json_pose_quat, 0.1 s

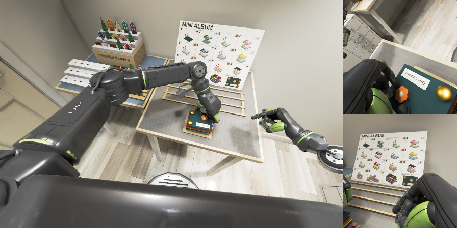R 380 -305 121, 38 65 -66, 92 -17 36, 0, tips 21 44 80, 17 48 125, 6 44 74, -10 40 66, -22 39 60. L 407 -123 55, 0 0 -100, 62 78 1, 22, tips 16 -22 107, 16 -74 107, 6 -44 74, -10 -40 65, -22 -40 57. Base. Head 5 57. Camera 92 3 548, 55 5 -84, 9 -100 0
{"right": {"position": [0.380, -0.305, 0.121], "rotation": [0.109, -0.652, -0.637, -0.396], "gripper": 0.000, "thumb": [0.021, 0.044, 0.080], "index": [0.017, 0.048, 0.125], "middle": [0.006, 0.044, 0.074], "ring": [-0.010, 0.040, 0.066], "little": [-0.022, 0.039, 0.060]}, "left": {"position": [0.407, -0.123, 0.055], "rotation": [0.001, 0.328, 0.945, 0.002], "gripper": 0.022, "thumb": [0.016, -0.022, 0.107], "index": [0.016, -0.074, 0.107], "middle": [0.006, -0.044, 0.074], "ring": [-0.010, -0.040, 0.065], "little": [-0.022, -0.040, 0.057]}, "base": [0.000, 0.000, 0.000], "head": [0.086, 0.987]}

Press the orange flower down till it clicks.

{"left": {"position": [0.408, -0.122, 0.066], "gripper": 0.021, "thumb": [0.017, -0.023, 0.107], "index": [0.016, -0.072, 0.107], "ring": [-0.010, -0.040, 0.066], "little": [-0.021, -0.040, 0.059]}}
